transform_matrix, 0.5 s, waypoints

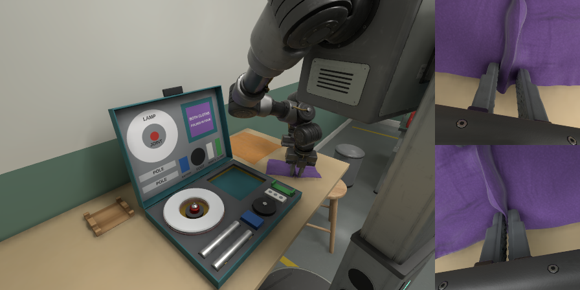R 359 -135 15, -16 13 -98, 64 77 0, 5. L 279 -81 15, 16 -13 -98, -64 -77 0, 22. Base. Camera -225 582 546, 77 -43 -47, -48 -88 2
right matrix: -0.751 0.642 -0.155 0.359 0.628 0.767 0.134 -0.135 0.205 0.003 -0.979 0.015; gripper: 0.005
left matrix: 0.749 -0.642 0.163 0.279 -0.628 -0.766 -0.134 -0.081 0.211 -0.002 -0.978 0.015; gripper: 0.022
base: 0.000 0.000 0.000

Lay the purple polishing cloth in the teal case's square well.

right matrix: -0.752 0.640 -0.156 0.359 0.627 0.768 0.129 -0.135 0.202 -0.001 -0.979 0.013; gripper: 0.007
left matrix: 0.750 -0.643 0.157 0.284 -0.629 -0.766 -0.134 -0.076 0.207 0.001 -0.978 0.013; gripper: 0.007
